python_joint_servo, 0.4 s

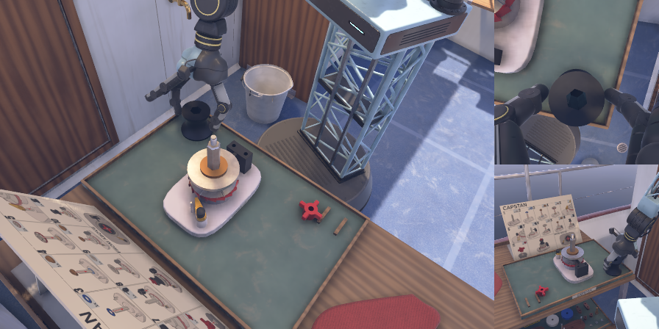R joints 19 39 29 133 50 -9 7, 594 103 65, 28 19 -94, 55 -83 -1, 85, tips 0 -55 176, 30 123 158, 0 53 178, -30 125 157. Torso joints 584. Camera 820 709 699, -33 -51 -79, -88 47 7
arm.servo_j([0.333, 0.683, 0.499, 2.323, 0.873, -0.154, 0.125])
arm.gripper.move(0.085)
arm.move_thumb(0.000, -0.055, 0.176)
arm.move_index(0.030, 0.123, 0.158)
arm.move_middle(0.000, 0.053, 0.178)
arm.move_ring(-0.030, 0.125, 0.157)
torso.move(0.584)

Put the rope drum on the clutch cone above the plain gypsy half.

arm.servo_j([0.341, 0.692, 0.504, 2.324, 0.828, -0.162, 0.165])
arm.move_index(0.030, 0.125, 0.157)
arm.move_ring(-0.030, 0.124, 0.157)
